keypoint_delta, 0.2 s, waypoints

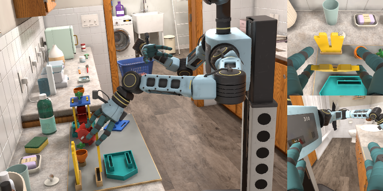R 45 336 1548, 40 7 -91, -92 7 -39, 112, tips 19 -66 131, 19 66 131, -19 66 131, -19 -66 131. L -205 464 987, -68 72 -14, -20 0 98, 75, tips 19 45 131, 19 -45 131, -19 -47 131, -19 47 131. Camera 644, -2 33 94, 100 8 0

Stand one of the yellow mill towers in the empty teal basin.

R500500500500500501500500501 L522492544499501507501502498t500500500i500500500m500503500r500498500
